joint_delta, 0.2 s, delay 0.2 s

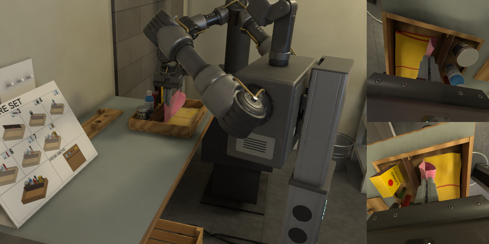R joints 127 27 -128 101 -65 28 56, 539 -255 120, 1 0 -100, -97 -22 -1, 2. L joints 121 -13 -113 80 -66 34 107, 497 -69 119, 1 1 -100, 97 23 1, 2. Torso joints 670. Base. Camera -208 1120 638, 43 -81 -40, -88 -48 3

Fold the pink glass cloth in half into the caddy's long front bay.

R461564537624490409565498 L464500529602519421602498 B500500500
